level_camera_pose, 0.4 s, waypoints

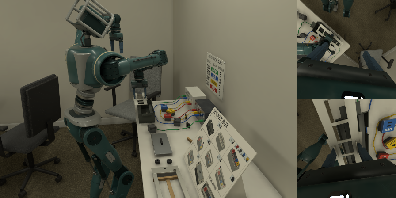R -78 599 1723, 0 100 -1, 100 0 9, 63. L -225 279 1780, 0 100 0, -58 0 82, 110. Base. Camera 728, -1 34 94, 100 3 0
R480650681500600499600500509063 L444570695500600500442500582110 B500500500

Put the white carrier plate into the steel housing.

R481655681500600500600500509053
